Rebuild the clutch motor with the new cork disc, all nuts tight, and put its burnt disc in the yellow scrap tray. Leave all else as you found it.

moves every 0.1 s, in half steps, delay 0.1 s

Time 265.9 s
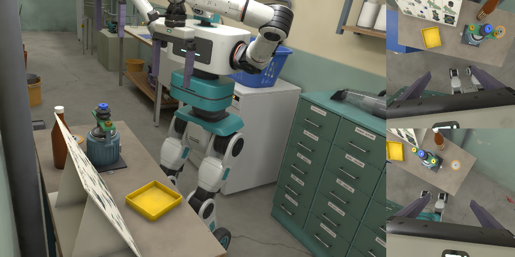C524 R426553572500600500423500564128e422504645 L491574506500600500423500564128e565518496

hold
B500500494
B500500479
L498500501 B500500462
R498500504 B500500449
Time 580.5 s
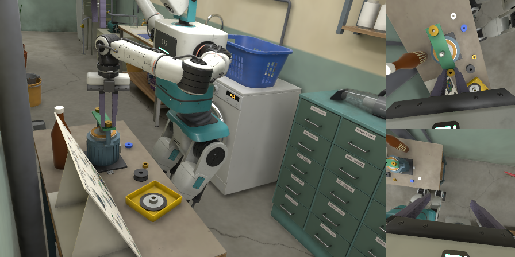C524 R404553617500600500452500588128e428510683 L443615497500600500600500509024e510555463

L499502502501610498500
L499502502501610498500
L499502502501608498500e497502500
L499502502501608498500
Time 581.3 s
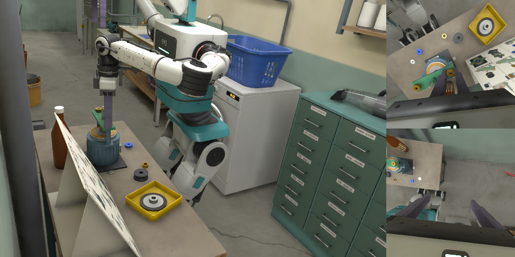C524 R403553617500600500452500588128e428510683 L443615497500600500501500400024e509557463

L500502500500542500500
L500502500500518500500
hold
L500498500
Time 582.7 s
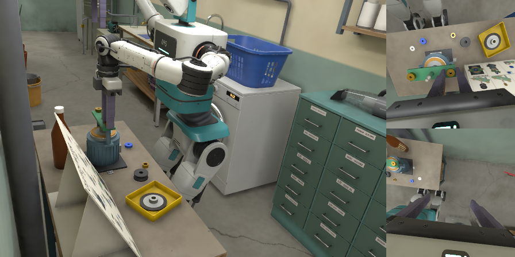C524 R403553617500600500452500588128e428511683 L443615497500600500561500420033e510556463

L500500500500390500500
L500500500500390500500e496492502
L500500500500390500500
L500500500500390500500
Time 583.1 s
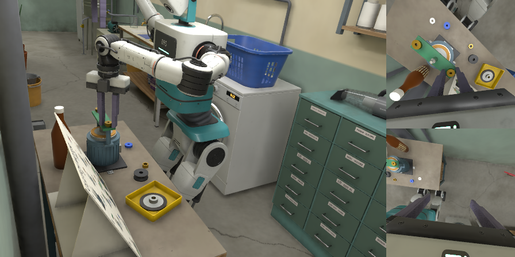C524 R403553617500600500452500588128e428510683 L443615497500600500600500492033e510556463

L500502500501392498500
L500500500500392500500e499490502
L502500501500390500500
L502500501500390500500
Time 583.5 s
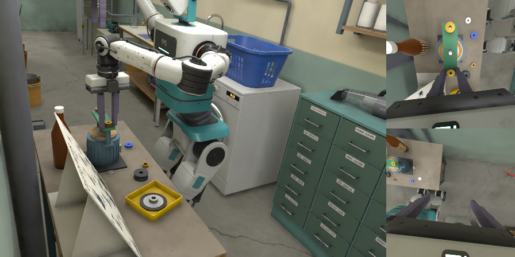C524 R403554617500600500452500588128e428510683 L443615497500600500566500575033e510555463

L500500500500390500500
L498500499500390500500e500496500
L500500500500392500500
L500500500500392500500
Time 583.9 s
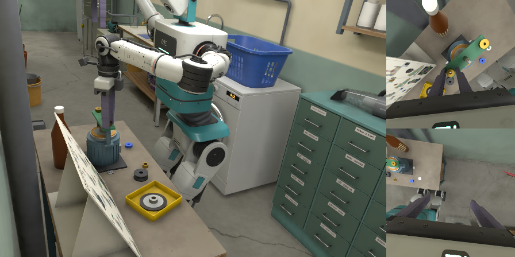C524 R403553617500600500452500588128e428510683 L443615497500600500498500600033e510554463

L500500500500390500500e503492500
L500500500500390500500
L500500500500390500500
L500500500500390500500
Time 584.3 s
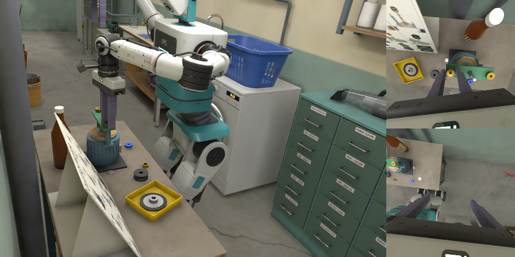C524 R403553617500600500452500588128e428510683 L443615497500600499418500558033e510553463

L500500500500390500500e503494500
L500500500500392500500
L500500500500398500467
L500500500500426500500
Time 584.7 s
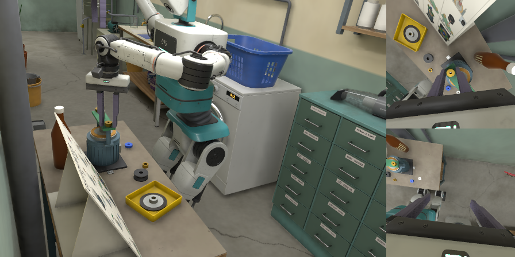C524 R403553617500600500452500588128e428510683 L443615497500600500401500489033e510552463

L500500500500458500500e503492500
L500500500500482500500
L500500500500494500500
hold
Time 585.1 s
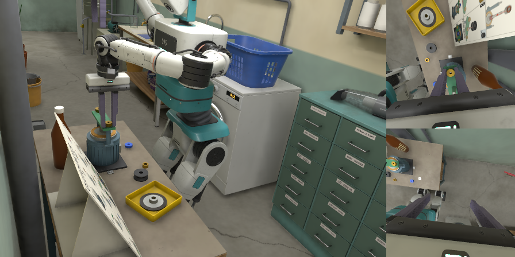C524 R403553617500600500452500588128e428510683 L443615497501600500412500452024e510551464

hold
hold
hold
L500500500500540500500
L500500500502578501500
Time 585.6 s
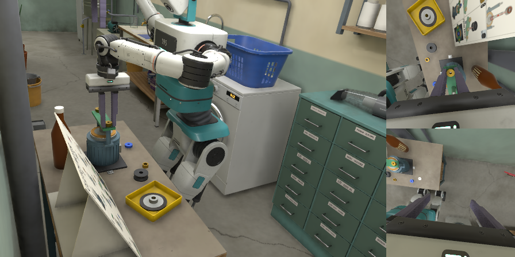C524 R403553617500600500452500588128e428510683 L443615497501600500411500455024e510551464

L500500500502598501500
L500500500500606500500e500502500
L500500500500608500500
L499500502502608501500
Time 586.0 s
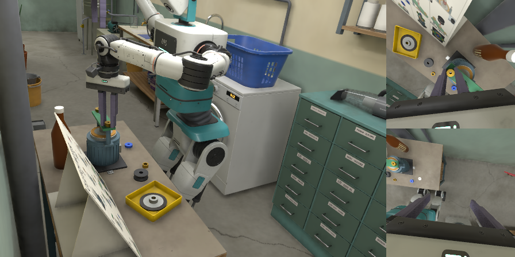C524 R403553617500600500452500588128e428510683 L443616497500600500408500539024e510553463

L500500500502610501500
L500500500500610500500e500500500
L500500500500610500500
L499500502501610498500
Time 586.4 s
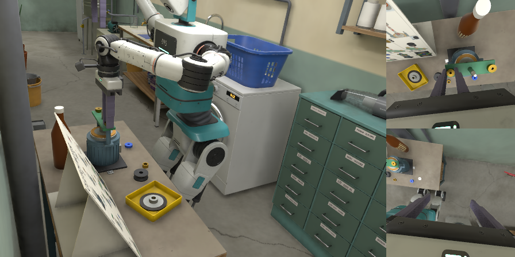C524 R403553617500600500452500588128e428510683 L443616497500600499467500594024e510554463

L499500502501610498500
L499500502500610500500e500500500
L499500502502608501500
L499500502501608498500
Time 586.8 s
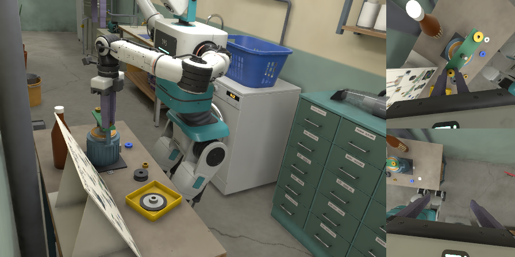C524 R403553617500600500452500588128e428510683 L443616497500600499547501588024e510555463

L499500502501612498500
L499500502501610498500e500498500
L500500500500590500500
L501500498502568501500
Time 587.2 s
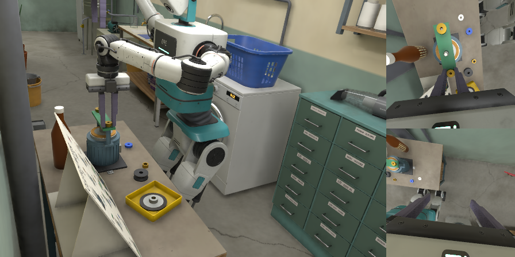C524 R403553617500600500452500588128e428510683 L443616497500600500594500533024e509555463

L501500498502554501500
L500500500500542500500
L500500500500526500500
L500500500500510500500
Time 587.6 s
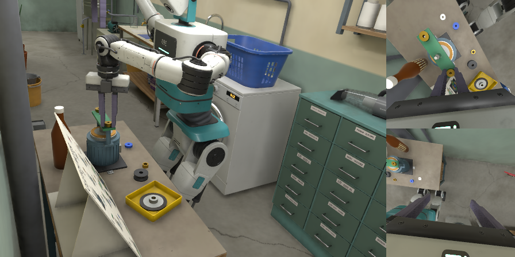C524 R403553617500600500452500588128e428510683 L443616497500600500600500504023e510556463

hold
hold
L500500500500542500500
L500500500500584500500
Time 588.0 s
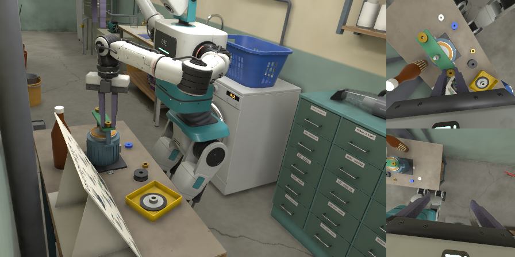C524 R403553617500600500452500588128e428510683 L443616497500600500600500492024e510556463

L500500500500604500500e500498500
L500500500500604500500
L500500500500566500500
L500500500500526500500
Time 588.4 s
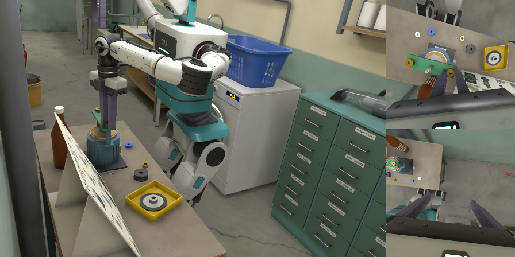C524 R403553617500600500452500588128e428510683 L443616497500600500575500434024e509556463

hold
hold
L499500502500544500500
L499500502500586500500
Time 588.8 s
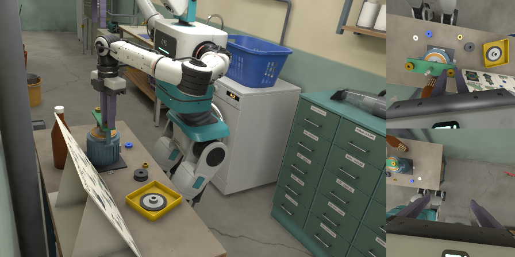C524 R403553617500600500452500588128e428510683 L443616497500600500565500424024e509557463

L500500500500604500500e500500500
L500500500500602500500
L500500500500568500500
hold
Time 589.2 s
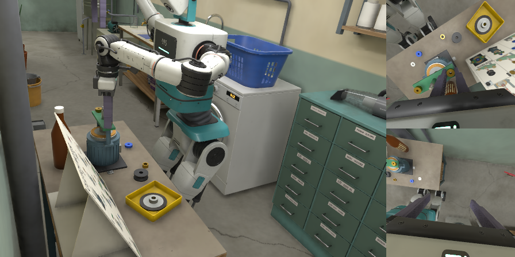C524 R403553617500600500452500588128e428510683 L443616497500600500505500400024e509557463

hold
hold
L500500500500502500516
hold
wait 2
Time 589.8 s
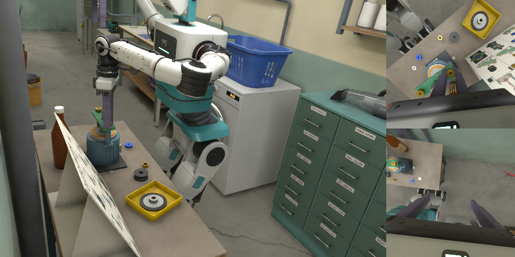C524 R403553617500600500452500588128e428510683 L443616497500600500503500400029e509557463

hold
hold
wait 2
L500480500
L502462501
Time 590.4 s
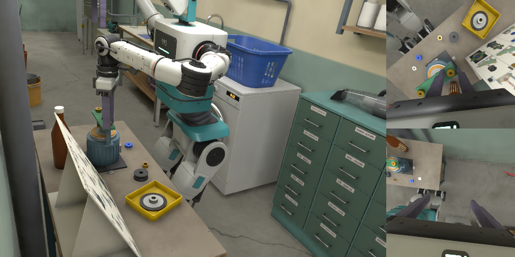C524 R403553617500600500452500588128e428510683 L443615497500600500503500400039e509557463

L511456505500494500500
L526466509500484500500
L537494510500476500500
L545522513500470500500
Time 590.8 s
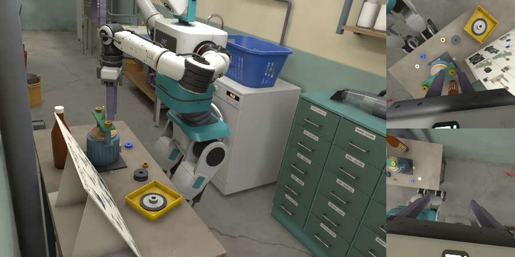C524 R403553617500600500452500588128e428510683 L448608499500600500513500401039e512555463

L547536514501466498500e539510491
L544542515501464498500e535510493
L539544514500466500500e531512495
L538548513500466500500
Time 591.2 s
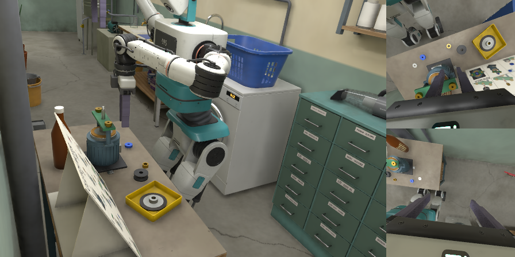C524 R403553617500600500452500588128e428510683 L456615502500600500536500407039e518556461

L536550511500466500500
L535550510500466500500
L533554512501466498500
L532556511501466498500
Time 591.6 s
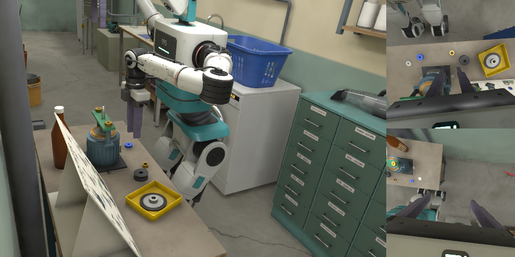C524 R403553617500600500452500588128e428510683 L465628504500600500562500421039e526562460

L530556510500466500500
L529556508500466500500
L529558508500466500500
L527562507500468500500
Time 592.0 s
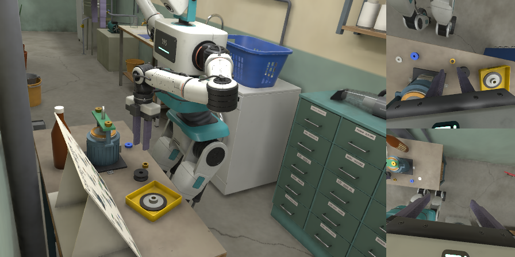C524 R403553617500600500452500588128e428510683 L472641506500600500580500440039e531566461

L520562507500478500500
L511554505500488500500
L504532501500494500500
hold
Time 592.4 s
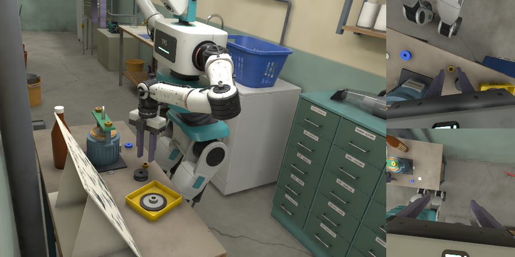C524 R403553617500600500452500588128e428510683 L475652507501600500587500450039e532571461

L500500500
hold
L500502500
L500516500
L500530500e493502500
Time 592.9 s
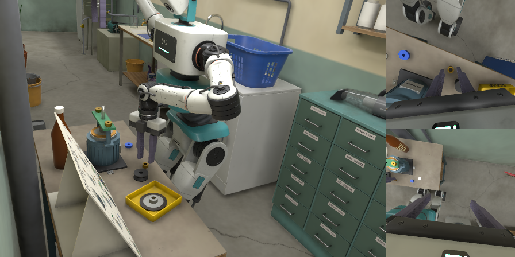C524 R403553617500600500452500588128e428510683 L475654507500600500587500450039e532571461

L500532500e496506499
L498524499e497508500
L502514501
L500504500
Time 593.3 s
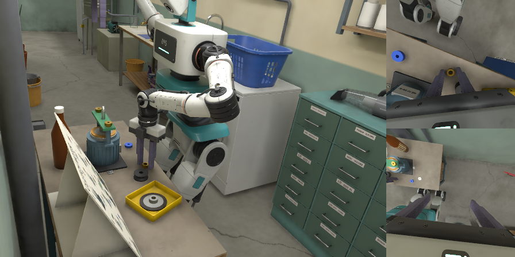C524 R403553617500600500452500588128e428510683 L475659507501600500587500450039e531573461

hold
L500500500499500502461
hold
L500500500
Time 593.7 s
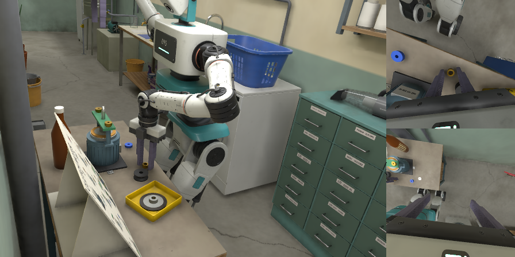C524 R403553617500600500452500588128e428510683 L475659507500600500587500450039e531573461

hold
hold
hold
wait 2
L500484500
